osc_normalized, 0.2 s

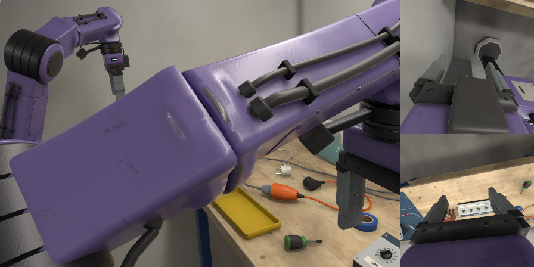R 528 -364 298, 0 0 -100, 0 100 0, 94. L 356 467 355, 0 0 -100, 0 -100 0, 94. Camera 260 -576 529, 30 90 -31, 93 -35 -9

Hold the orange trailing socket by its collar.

[0.001, 0.000, -0.004, -0.007, -0.003, 0.007, -1.00, 0.000, 0.000, 0.000, 0.000, 0.000, 0.000, -1.00]
